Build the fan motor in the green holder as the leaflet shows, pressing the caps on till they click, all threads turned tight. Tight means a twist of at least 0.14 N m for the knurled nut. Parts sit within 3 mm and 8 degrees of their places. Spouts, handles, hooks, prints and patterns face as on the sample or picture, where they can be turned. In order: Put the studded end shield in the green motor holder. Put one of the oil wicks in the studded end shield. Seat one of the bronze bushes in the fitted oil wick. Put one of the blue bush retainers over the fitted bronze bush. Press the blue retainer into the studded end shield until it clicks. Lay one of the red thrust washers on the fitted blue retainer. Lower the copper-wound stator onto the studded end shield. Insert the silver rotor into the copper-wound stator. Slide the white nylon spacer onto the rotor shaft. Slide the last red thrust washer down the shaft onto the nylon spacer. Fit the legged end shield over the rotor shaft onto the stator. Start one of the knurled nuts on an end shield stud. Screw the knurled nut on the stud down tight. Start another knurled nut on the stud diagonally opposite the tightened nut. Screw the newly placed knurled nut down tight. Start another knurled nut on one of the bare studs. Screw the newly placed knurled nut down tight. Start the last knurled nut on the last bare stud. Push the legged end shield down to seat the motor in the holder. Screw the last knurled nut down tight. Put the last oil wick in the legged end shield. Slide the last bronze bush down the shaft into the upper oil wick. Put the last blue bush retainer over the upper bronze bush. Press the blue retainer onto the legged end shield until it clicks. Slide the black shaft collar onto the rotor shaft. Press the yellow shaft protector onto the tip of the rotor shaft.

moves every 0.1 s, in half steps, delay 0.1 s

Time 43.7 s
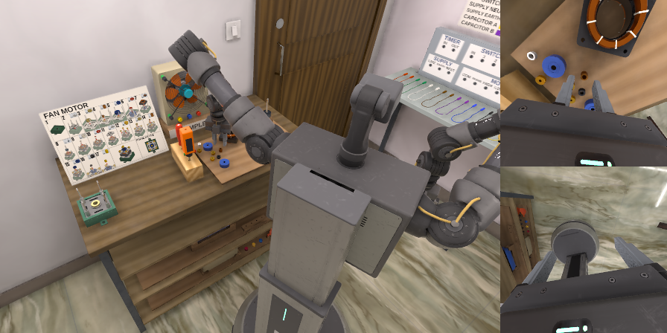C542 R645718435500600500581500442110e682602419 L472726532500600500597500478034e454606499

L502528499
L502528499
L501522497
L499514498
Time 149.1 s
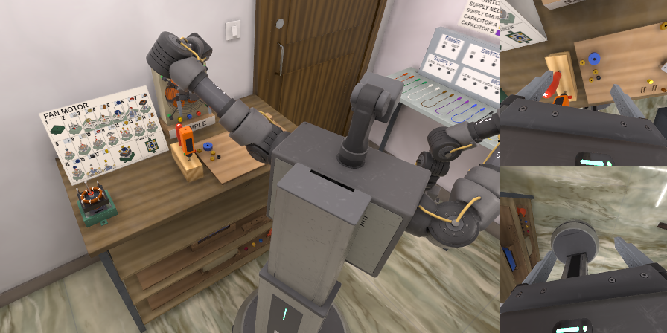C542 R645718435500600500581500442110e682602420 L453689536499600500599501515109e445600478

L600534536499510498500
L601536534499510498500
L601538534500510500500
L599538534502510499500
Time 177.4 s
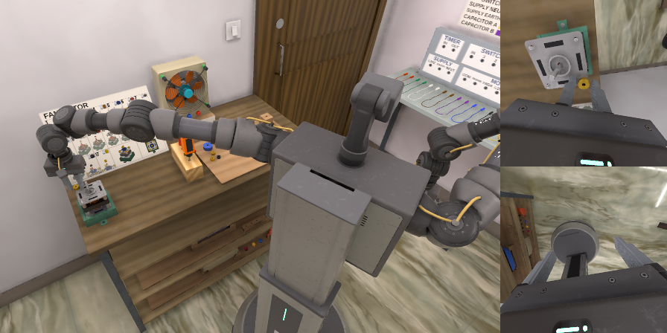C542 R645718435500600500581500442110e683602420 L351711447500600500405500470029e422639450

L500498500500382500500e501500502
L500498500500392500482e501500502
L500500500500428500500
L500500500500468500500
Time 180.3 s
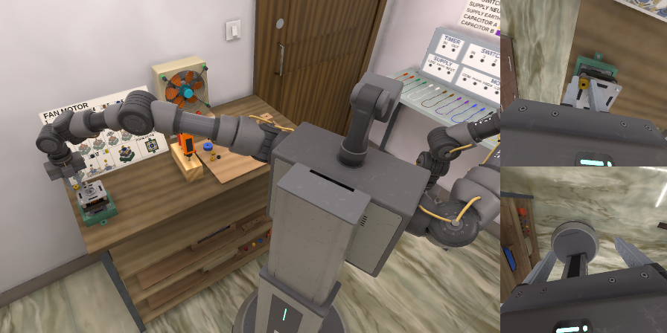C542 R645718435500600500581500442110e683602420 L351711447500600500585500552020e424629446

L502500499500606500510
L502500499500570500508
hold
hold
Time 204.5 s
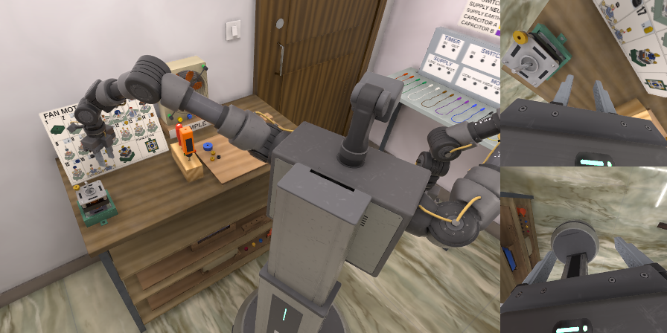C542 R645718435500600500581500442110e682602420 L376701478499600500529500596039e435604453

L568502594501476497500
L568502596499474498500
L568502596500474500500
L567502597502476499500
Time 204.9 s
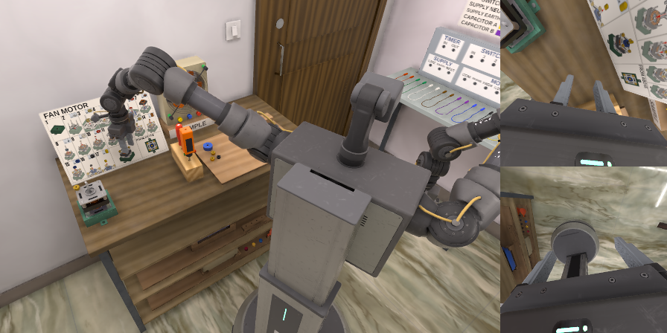C542 R645718435500600500581500442110e682602420 L390701498500600499511501599039e437603461

L566502595502476499500
L568504594499476498500e502516546
L569504591500476500500e503518547
L573506591502474499500e506516550
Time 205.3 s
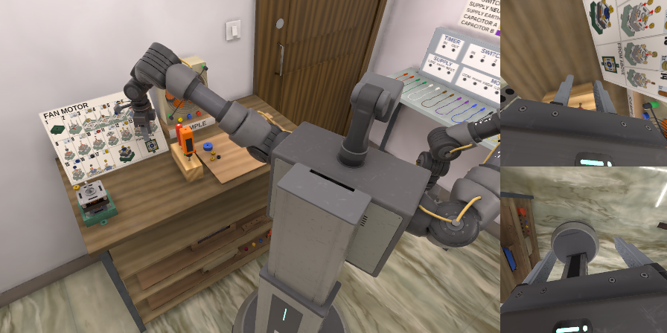C542 R645718435500600500581500442110e683602420 L404702517500600499493501600039e438605470

L579508586502474499500e509516551
L583510580500476500500
L588514573500476500500
L591518569500476500500
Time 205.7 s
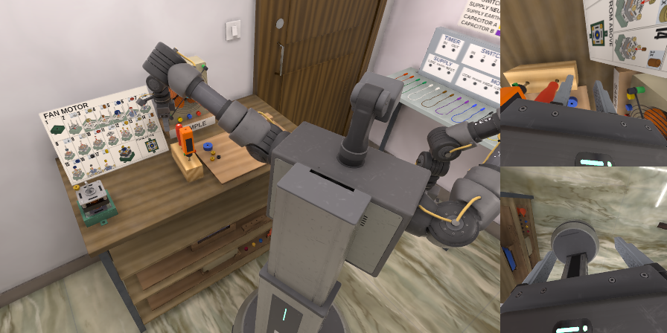C542 R645718435500600500581500442110e682602420 L419703533500600500477500597039e440608478

L594520566501474497500
L595522563501474497500
L596524560500476500500
L596526560500476500500
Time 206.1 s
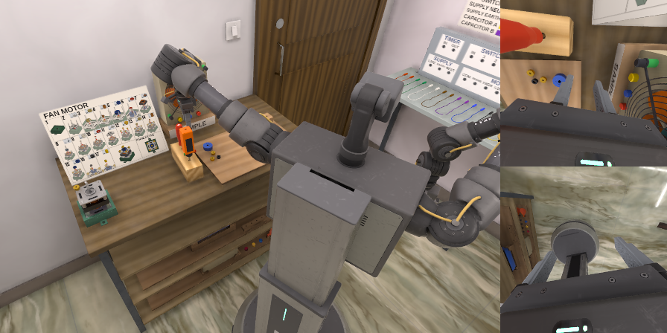C542 R645718435500600500581500442110e682602420 L438707547500600500460500592039e442614489

L596526560500476500500
L596526560502474499500
L596526560502474499500e544532568
L596524560502476499500e560514569
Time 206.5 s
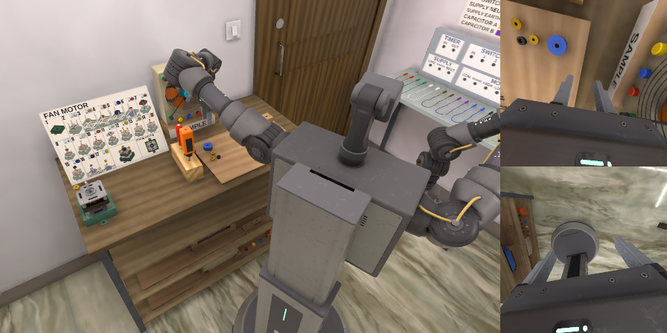C542 R645718435500600500581500442110e682602420 L460714561499600500442500582039e450624506

L598526561502476499500e574502571
L598526559501476497500
L594528557501478497500
L586528554501482497500
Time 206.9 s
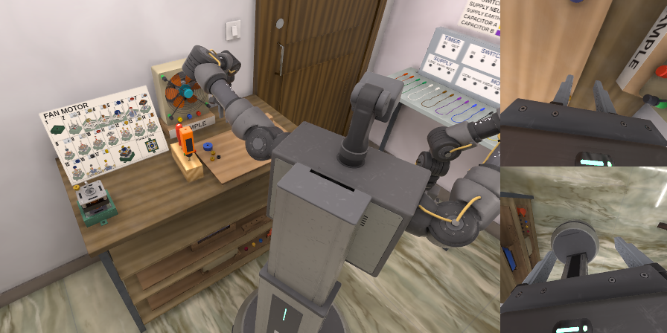C542 R645718435500600500581500442110e682602420 L480720573500600499428500570039e466624520

L571524546502488499500
L557518535
L537512522
L522508514
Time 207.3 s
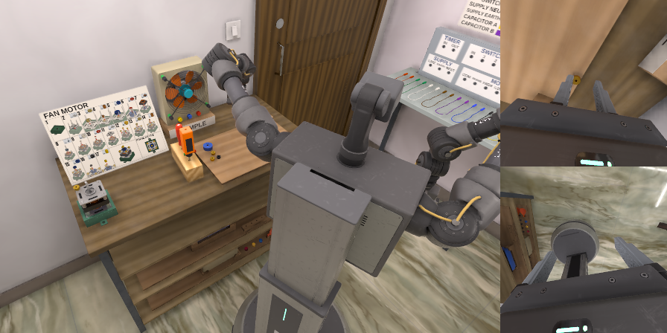C542 R645718435500600500581500442110e682602420 L494725581500600500423500564039e478627527

L510504506
hold
hold
hold
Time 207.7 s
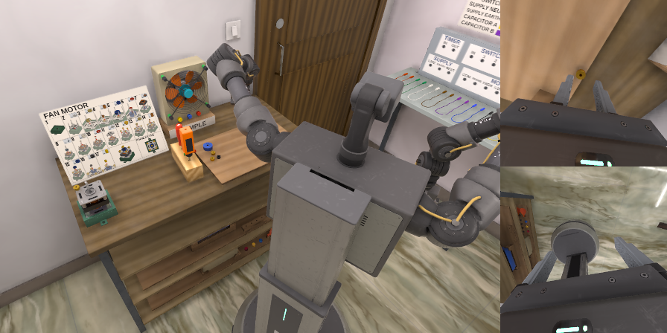C542 R645718435500600500581500442110e683602420 L495726583500600500424500564039e480627528

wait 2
L501506497
L504514494
L505524493
L504530494
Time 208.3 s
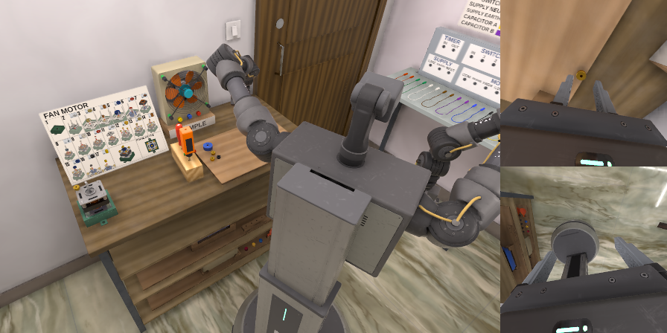C542 R645718435500600500581500442110e683602420 L496727582500600500424500564039e479628528

L502528495
L502520499
L500514500
L500510500
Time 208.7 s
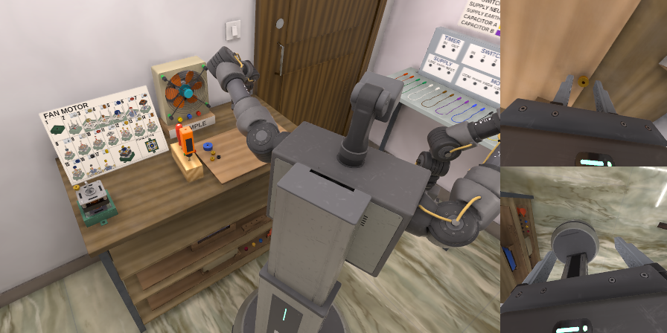C542 R645718435500600500581500442110e683602420 L496733581500600500424500564039e479630529

hold
hold
L500500500500500500472
hold
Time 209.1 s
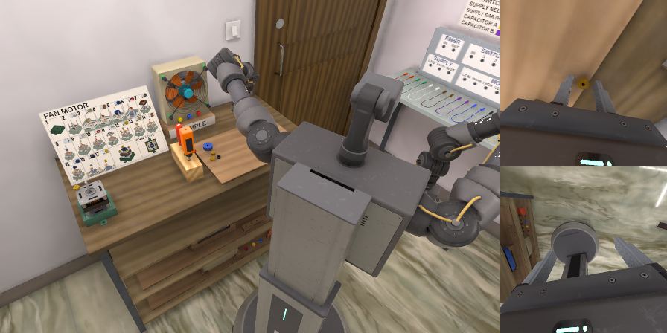C542 R645718435500600500581500442110e683602420 L496734581500600500424500564039e480631529

hold
hold
hold
hold
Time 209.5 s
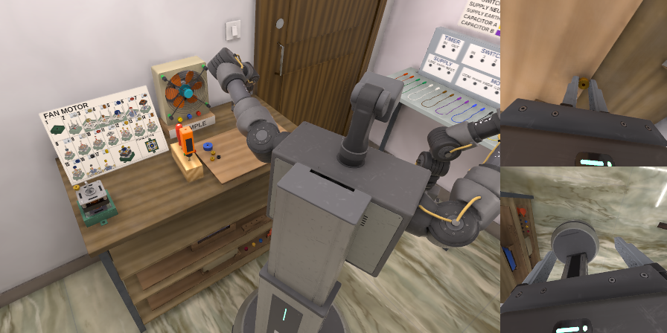C542 R645718435500600500581500442110e683602420 L496734581500600500424500564020e480631529

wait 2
L496492495499498498500
L489482490499496498500
L471476476500492500500
L451474464500486500500
L434472450500480500500
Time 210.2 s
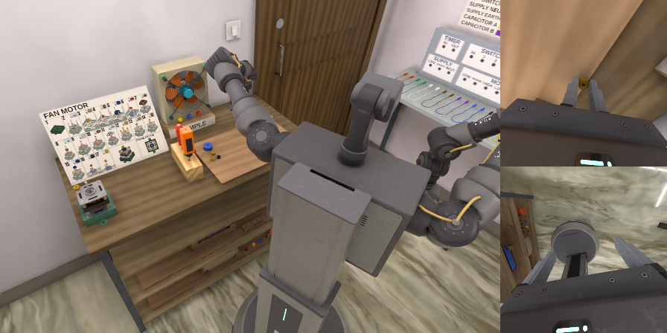C542 R645718435500600500581500442110e683602420 L492731578500600500421500561020e472629525

L421468443498476501500
L424472443498478501500
L428474448498480501500e419534443
L435478453498482501500e427546446
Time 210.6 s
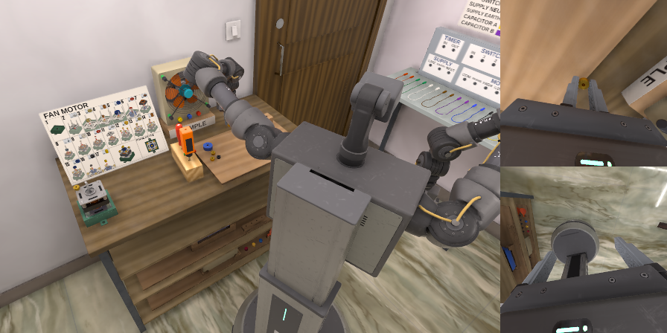C542 R645718435500600500581500442110e683602420 L477725567501600500412501548020e453632513

L444480458498484501500e443532452
L450482466499486503500e463502460
L453482467499486503500e475472463
L443478461499484503500e478448455
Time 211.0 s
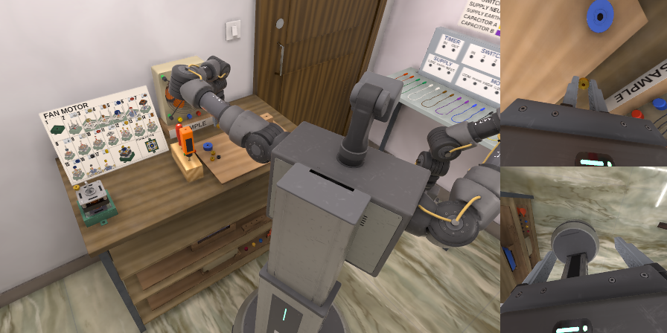C542 R645718435500600500581500442110e683602420 L467721560501600500408501539020e445636506

L425470450500478500500e476432441
L410466442500474500500
L404468440500474500500
L405468441498474501500
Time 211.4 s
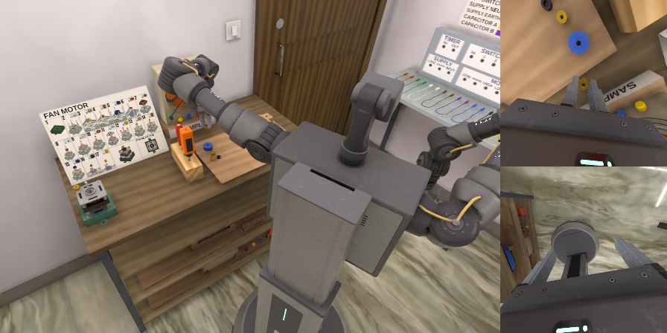C542 R645718435500600500581500441110e683602420 L450715549500600500403500523020e439622491

L406466443498474501500
L407466441498474501500
L409468440500474500500
L411472432500474500500
